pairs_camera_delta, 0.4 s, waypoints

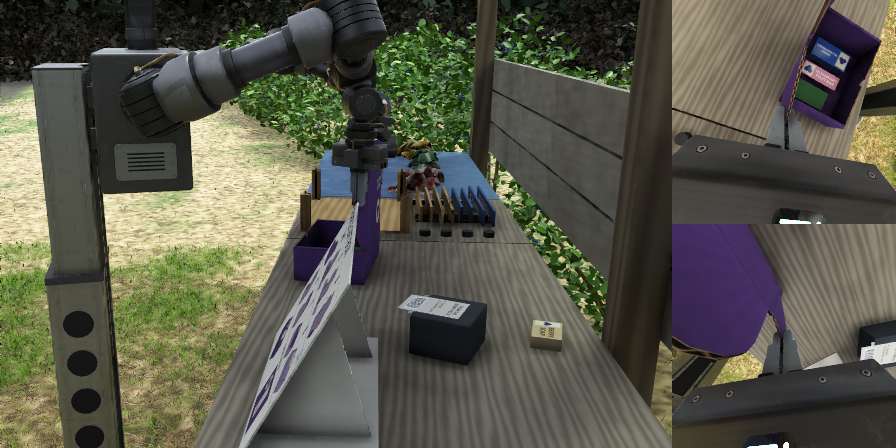R 48 -52 1513, -2 96 26, 89 14 -43, 2. L 108 -114 1839, 3 95 -30, -100 0 -9, 2. Base. Camera 562, 1 -96 -27

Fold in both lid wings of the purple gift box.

R: position x=-18 y=-6 z=+18 rotation rx=-0.6 ry=+30.2 rz=+8.5 grip=-2 | L: position x=-32 y=+3 z=-12 rotation rx=+0.4 ry=-30.7 rz=-8.3 grip=-2 | base forward=+0 left=+0 turn_left=+0.0
